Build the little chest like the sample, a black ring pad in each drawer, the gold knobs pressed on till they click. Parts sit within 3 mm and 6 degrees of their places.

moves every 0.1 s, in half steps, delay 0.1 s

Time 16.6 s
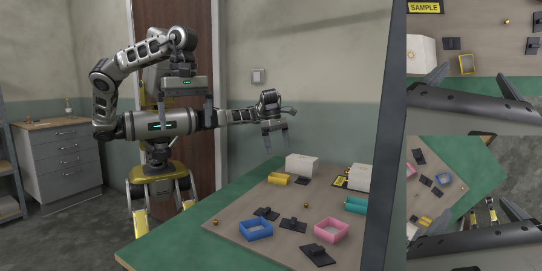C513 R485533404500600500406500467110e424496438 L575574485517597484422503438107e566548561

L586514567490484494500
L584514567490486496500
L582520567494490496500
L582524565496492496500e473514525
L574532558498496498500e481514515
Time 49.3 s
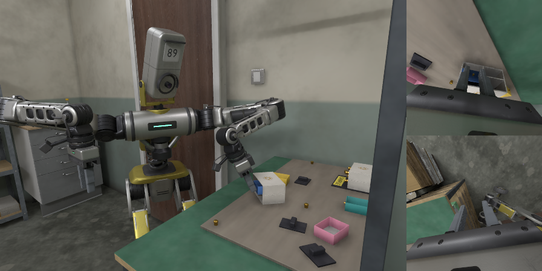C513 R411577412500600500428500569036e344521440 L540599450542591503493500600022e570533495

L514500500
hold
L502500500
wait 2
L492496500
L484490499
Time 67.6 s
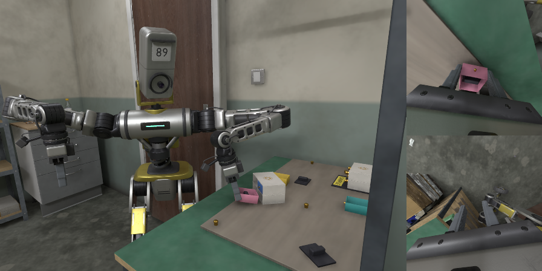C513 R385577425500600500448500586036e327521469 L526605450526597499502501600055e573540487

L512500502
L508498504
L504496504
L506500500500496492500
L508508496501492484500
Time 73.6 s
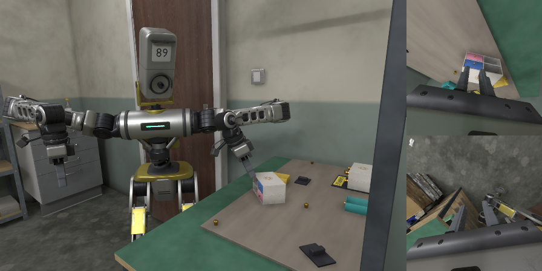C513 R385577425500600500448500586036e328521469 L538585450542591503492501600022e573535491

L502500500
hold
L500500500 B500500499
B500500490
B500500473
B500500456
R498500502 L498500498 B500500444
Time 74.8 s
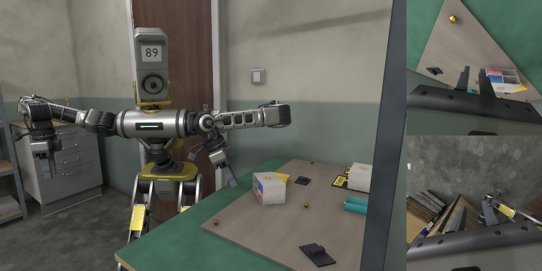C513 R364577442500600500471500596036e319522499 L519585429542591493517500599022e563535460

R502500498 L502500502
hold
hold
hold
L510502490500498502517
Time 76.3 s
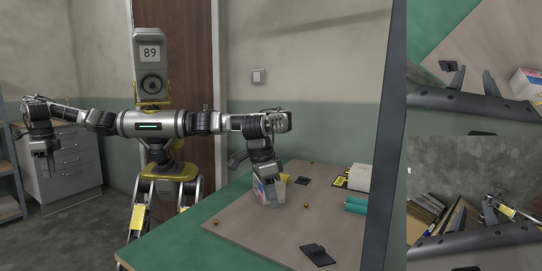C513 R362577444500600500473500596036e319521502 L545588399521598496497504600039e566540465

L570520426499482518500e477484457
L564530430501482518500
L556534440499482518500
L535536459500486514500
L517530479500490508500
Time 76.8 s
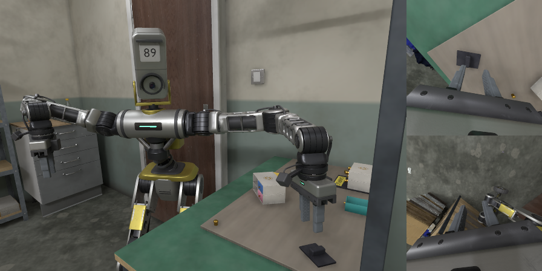C513 R362577444500600500473500596036e319521502 L563594381504600500480501598039e560538454

L502518490
hold
L498500500500500500500
L500500500
hold
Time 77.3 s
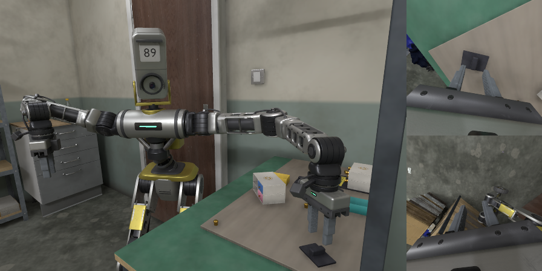C513 R362577444500600500473500596036e319521502 L565598378500600500476500597039e557539450

hold
hold
L498512500
L496526500
L496538498
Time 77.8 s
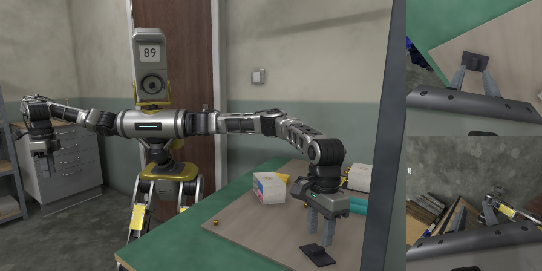C513 R362577444500600500473500596036e319521502 L565600378500600500476500597039e557540450

L496542496
L498536498
L500524500
L500512500
hold
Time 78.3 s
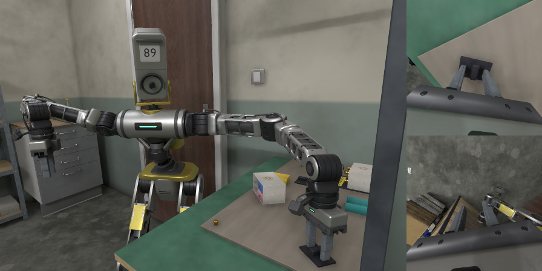C513 R362577444500600500473500596036e319521502 L564609378500600500476500597039e557542449

hold
L500500500500500500473
hold
hold
hold
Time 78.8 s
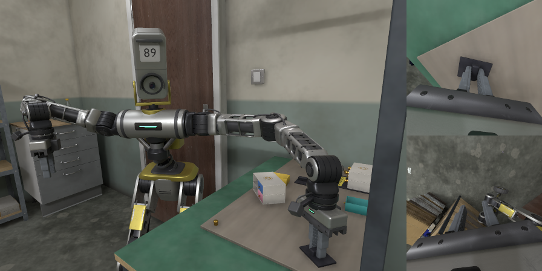C513 R362577444500600500473500596036e319521502 L564609378500600500476500597015e556543449

hold
L500500500500500500496
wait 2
L500486500
L504470504500498500500
L518448515500490498500
L535436529502482496500
L555440544502476496500
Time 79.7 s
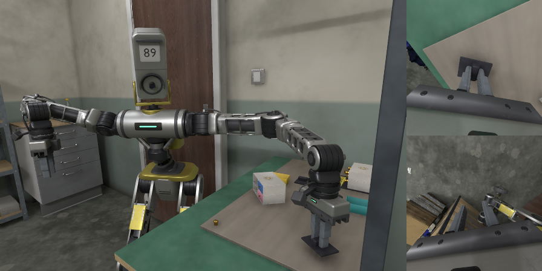C513 R362577444500600500473500596036e319521502 L567601380501600500471500596015e558541451

L570452558502474494500
L578464565500474494500
L580470567500474494500
L582476567502474494500
L582480567502474492500
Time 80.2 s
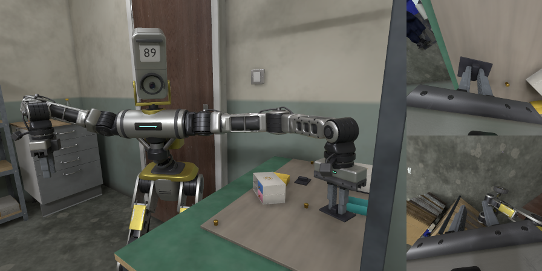C513 R362577444500600500473500596036e319521502 L586590396506600501449502586015e565541464

L582484569500474492500
L584488569500476492500
L584494569500474492500
L582502567498474492500
L578514565498472492500
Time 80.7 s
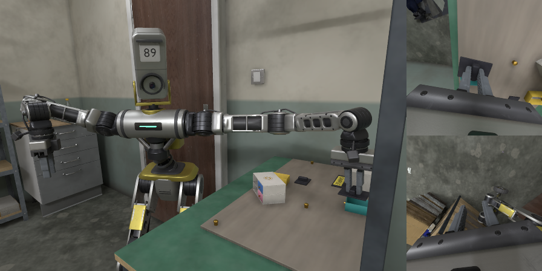C513 R362577444500600500473500596036e319521502 L608587414512599504430506571015e569544475

L570522556498474492500
L547526538500480494500
L523524519500486496500
L508516506
hold
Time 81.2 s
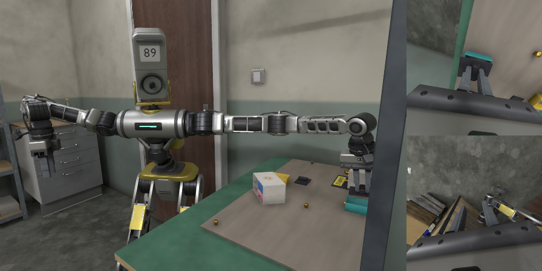C513 R362577444500600500473500596036e319521502 L621592425516599506419510557015e571546480

hold
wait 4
L508512514500498498500
L513524524
L511530520
L504528506
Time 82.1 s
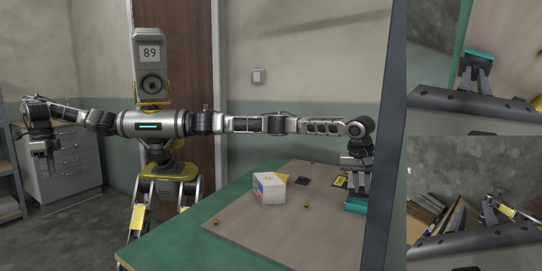C513 R362577444500600500473500596036e319521502 L623595428517598506418511556015e571547483

L500522500
L498516500
L498510498
L496504498
L492502498
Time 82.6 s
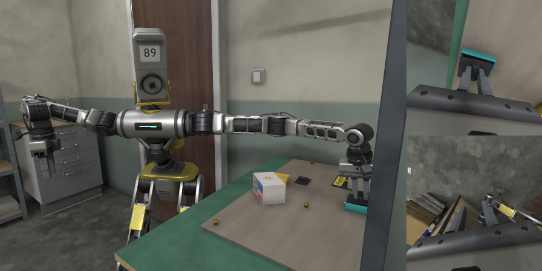C513 R362577444500600500473500596036e319521502 L623600429517598506418511556015e571548484

L492502500500500502500
L496506500498500508500
L500510500496500514500
L500514500493502520500
L502516500493502520500
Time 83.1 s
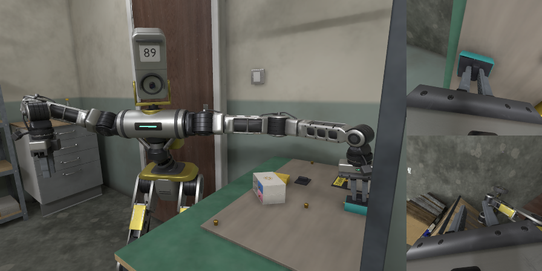C513 R362577444500600500473500596036e319521502 L622602428512599504418507556015e571547483

L502518500494500514500
L502520498496500508500
L502520500
L502518500
hold
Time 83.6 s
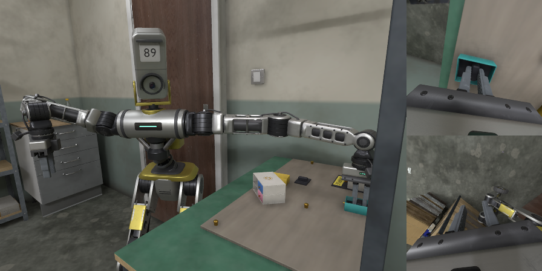C513 R362577444500600500473500596036e319521502 L622607428500600500418500557015e570546478

hold
L500500500
hold
L500500500500500500514
hold
L500500500
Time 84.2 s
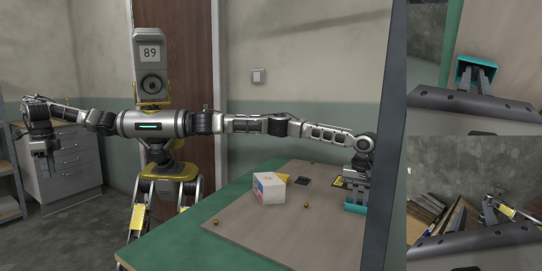C513 R362577444500600500473500596036e319521502 L622608428500600500418500557023e570547478

hold
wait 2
L500488500
L500472500500502500500
L498454500498516496500
L498444502496534492500
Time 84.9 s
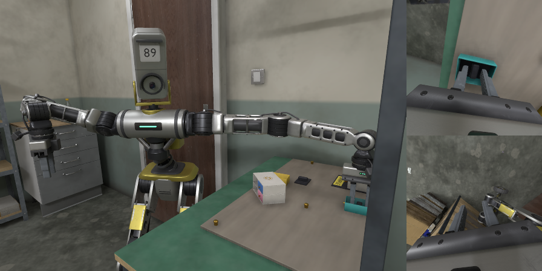C513 R362577444500600500473500596036e319521502 L622605428500600500418500557029e570546479

L496452504494554486500
L492468506495568482500
L490480508497574478500e502526560
L488488510497576476540
L486496510499576476540
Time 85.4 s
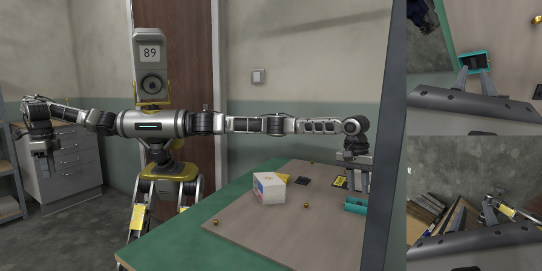C513 R362577444500600500473500596036e319521502 L621594430512599492457512589029e572550491

L488500510503574474529
L488506508505574472500
L488512508507574470500e492516548
L490524508509570468500
L492534504509562470500
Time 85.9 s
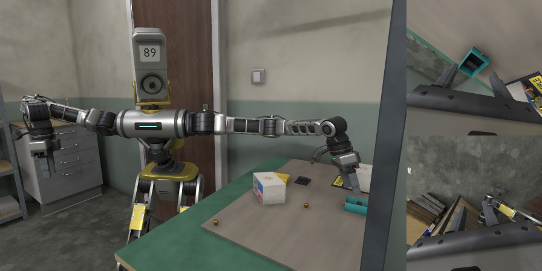C513 R362577444500600500473500596036e319521502 L617595432528594481528511595073e570555506

L496548502507540482500
L500554500504518492500
L500546500e498510502
L500530502
hold
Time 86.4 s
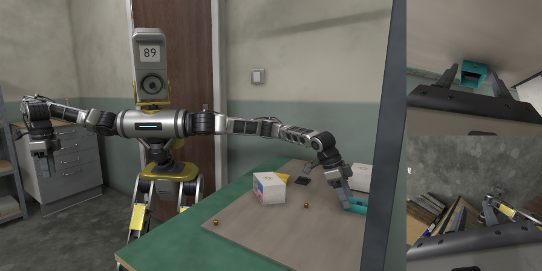C513 R362577444500600500473500596036e319521502 L616607433535591476557500582073e569556512

L500504500500500502480
hold
L500500500500500500500
L500500500
hold
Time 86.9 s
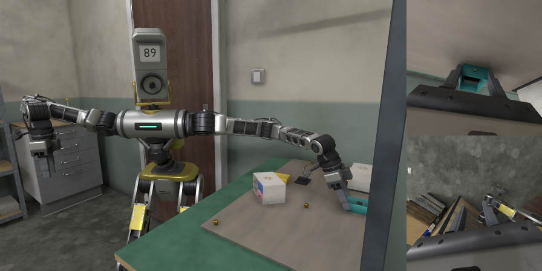C513 R362577444500600500473500596036e319521502 L616608433535591476557500582055e569557512

L500500500500500500497
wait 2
L500486498
L494470494
L475458475500502500500
L453456454500506500500
L430460446500508500500e507492472
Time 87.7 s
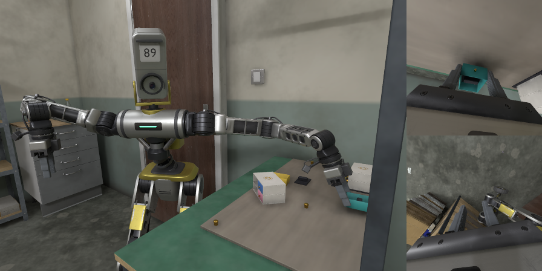C513 R362577444500600500473500596036e319521502 L614603431534591476558500582055e569556511

L414466449500508500500e505498476
L403474457500506500500e505496476
L399478463500506500500e505492474
L395482469500508502500e505490474
L395482473500508502500e503492466
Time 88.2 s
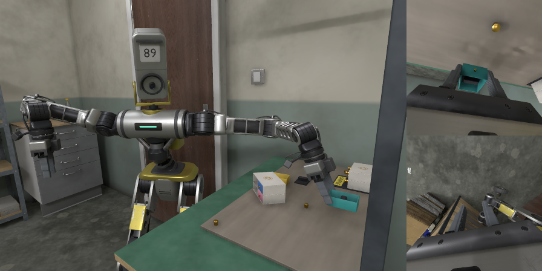C513 R362577444500600500473500596036e319522502 L591595418533591473563500578055e571554504

L395486477500506500500e503492462
L395486477500506500500e503486456
L393490480502506502500e504486452
L393488480500508502500
L393488482500508500500
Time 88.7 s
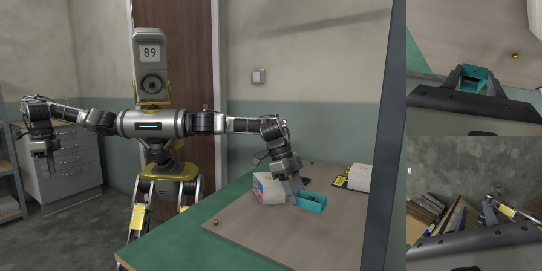C513 R362577444500600500473500596036e319521502 L563591411531591472568500574055e572551494

L392488484500506500500
L390490486500506502500
L390492488500506502500
L390492490500508500500
L390490492500508500500
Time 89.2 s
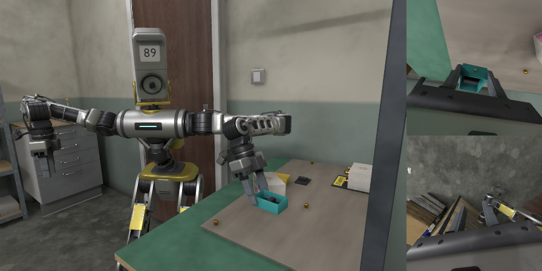C513 R362577444500600500473500596036e319521502 L533588407529591470572500569055e569544474

L392490494500506500500e455464408
L392492496500506500500
L392492498500506500500
L390494500502508502500
L390492502500508502500
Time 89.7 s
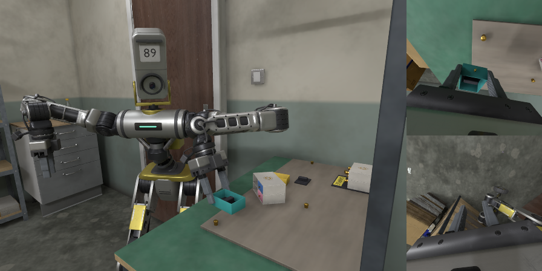C513 R362577444500600500473500596036e319521502 L504585406528590468576500565055e556536450

L390492506500508500500
L392492512500508500500
L393492518500506502500e408476445
L403492527500506502500e411476457
L417494533500508500500e419472469
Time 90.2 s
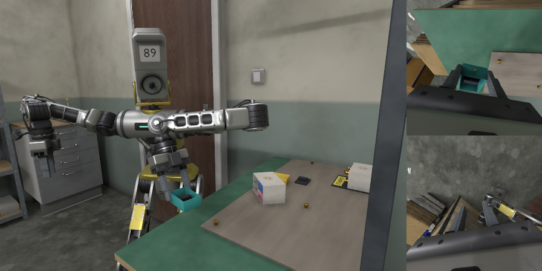C513 R362577444500600500473500596036e319521502 L475583409525591466580500560055e533530430

L441496532500506500500e440468484
L465496523500504500500e462474495
L484498511
L496500504
hold
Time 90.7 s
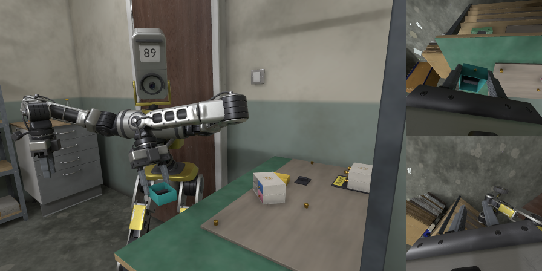C513 R362577444500600500473500596036e319522502 L461582415524591465583500556055e519524426

hold
B500500502
B500500508
B500500518
B500500528
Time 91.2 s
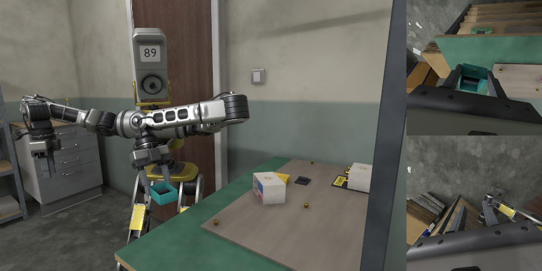C513 R363577443500600500472500596036e319521501 L462582416524591465582500557055e520524427

R502500498 B500500536
L502500500 B500500544
B500500553
B500500560
B500500566
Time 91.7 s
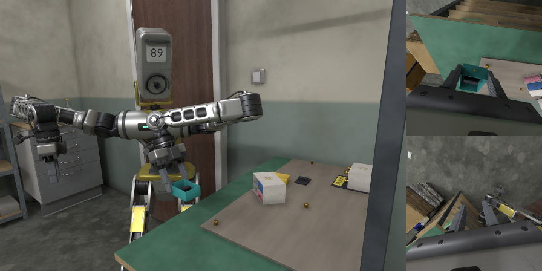C513 R376577431500600500457500590036e323521483 L479582420530591470572500570055e532524438

B500500571
B500500576
R502500500 B500500579
B500500581
B500500582
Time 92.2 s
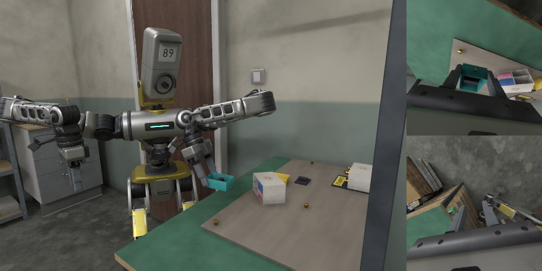C513 R403577415500600500434500575036e337521451 L504582433537591479550500587055e550524465

B500500582
B500500581
B500500580
B500500576
B500500572
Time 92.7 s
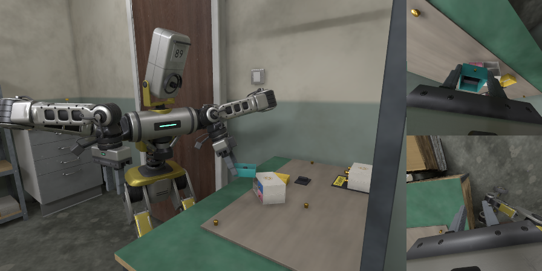C513 R436577407500600500414500551036e362521421 L527582454541591491521500598055e561524499

B500500566
B500500560
B500500553
R498500500 B500500546
B500500538
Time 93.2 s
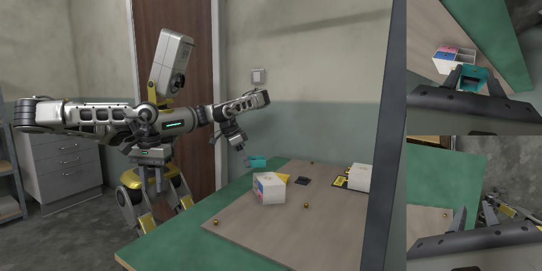C513 R461577408500600500405500531036e387521404 L539582474542591501499500600055e562524527

B500500529
B500500519
R498500498 B500500509
L498500498
hold
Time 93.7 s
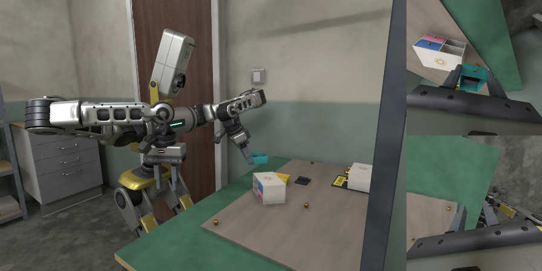C513 R469577409500600500403500523036e398521399 L542582482542591504491500600055e560524538

hold
hold
L488498492
L475496481
L453502464
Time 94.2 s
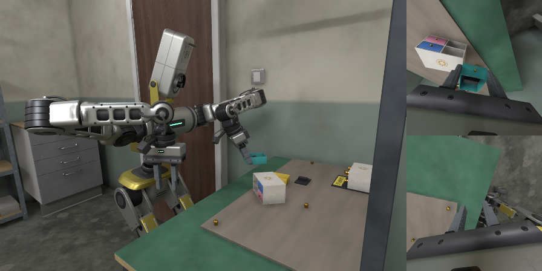C513 R469577409500600500403500523036e397522399 L540582480542591504491500600055e560524536

L434510450500502500500
L424526441
L426542442
L442560450498502500500
L461570463e474534445
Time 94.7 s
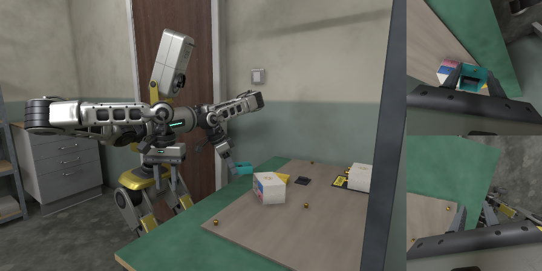C513 R469577409500600500403500523036e397521399 L522589467542591504492499600055e552525515

L483560479e485526469
L496540492
L502518498
hold
L500500500
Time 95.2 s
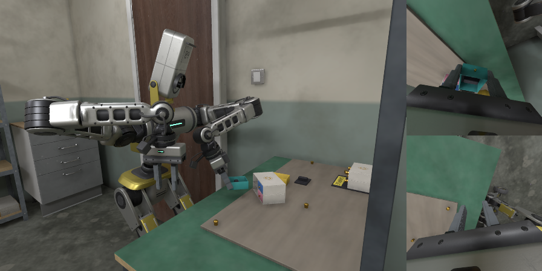C513 R469577409500600500403500523036e397522399 L519600463542591503493500600055e549532507

hold
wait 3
L504506502500504506500
L508514506500506512500
L516522509499508518500
L520522511499510522500
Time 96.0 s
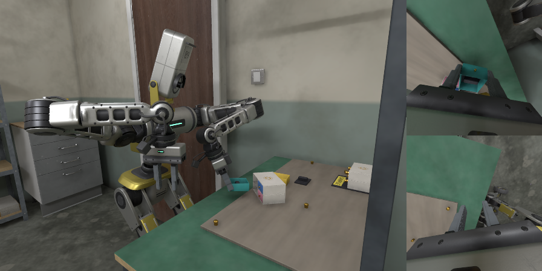C513 R469577409500600500403500523036e397522399 L520602464537593502496500600055e551533509

L518516509499510518500
L516508507500508512500
L516502503
L516500503
L514500502
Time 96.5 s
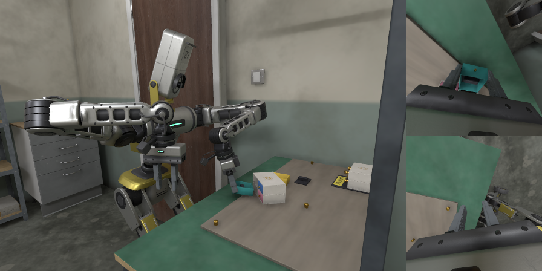C513 R469577409500600500403500523036e397522399 L525605465526597499502500600055e557536519

L512498500
L508496502
L506496504
L506502502500496492500
L508508496501490484500
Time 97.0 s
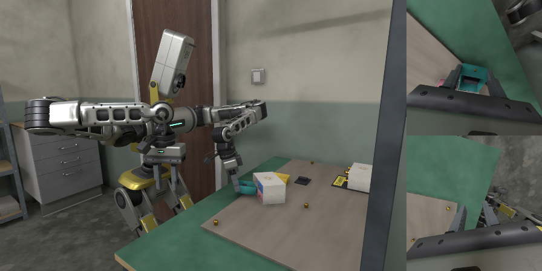C513 R469577409500600500403500523036e397522399 L528605466526596499502500600055e558536521

L510510492501488482500
L514510492501488482500
L516510495501492484500
L518508497500494488500
L522504499
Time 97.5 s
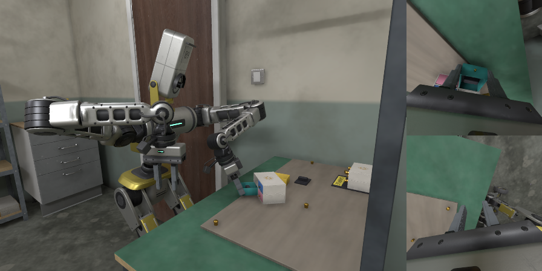C513 R469577409500600500403500523036e397522399 L531607465541591503493500600055e555536515

L526502501
L528500503
L526500503
L522500501
L516500501
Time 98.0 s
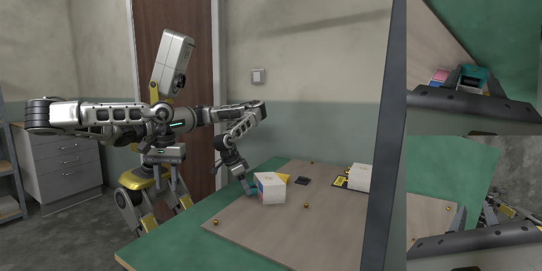C513 R469577409500600500403500523036e397522399 L538608465542591503491500600055e556536518

hold
hold
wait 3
L500500500500500500513
hold
hold
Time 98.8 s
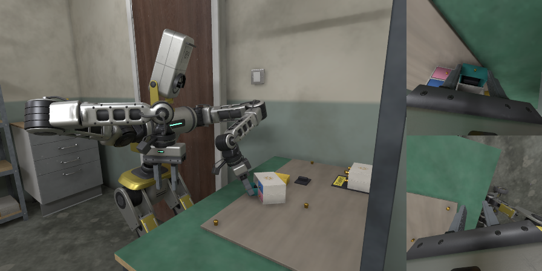C513 R469577409500600500403500523036e397522399 L539608465542591503492500600057e557536519

hold
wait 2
L486500500
L474500499
L468500499500502500500
L472498501500506500500
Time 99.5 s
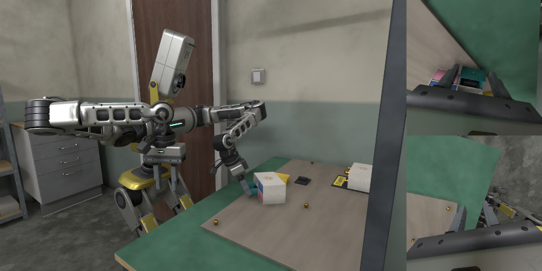C513 R469577409500600500403500523036e397522399 L536608465542591503492500600068e556537517

L482498501
hold
hold
L500500500502500500460
L500500500502500500460
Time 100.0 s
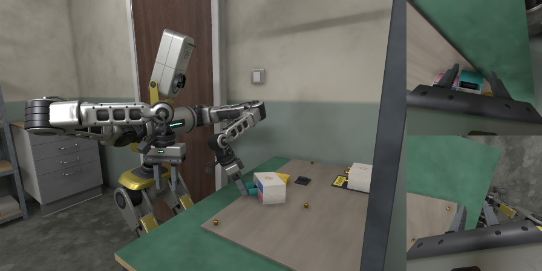C513 R469577409500600500403500523036e397522399 L533607465542591502494500600068e555536516

L500500500500500500460
L500500500500500500489
L502500500
L510500500
L518500501
